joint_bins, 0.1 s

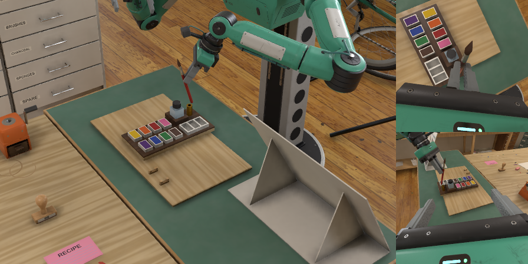R joints 28 28 -7 129 -103 75 -26, 528 -125 1075, 42 85 -31, 91 -37 19, 110. L joints 68 55 -64 122 -108 75 23, 561 189 967, 38 -32 -87, -64 -77 0, 8. Torso joints 589. Camera 1593 1439 1975, -52 -61 -60, -76 65 0

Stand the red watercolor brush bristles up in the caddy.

128 128 128 128 128 128 128 255 128 127 128 127 127 128 128 1 128
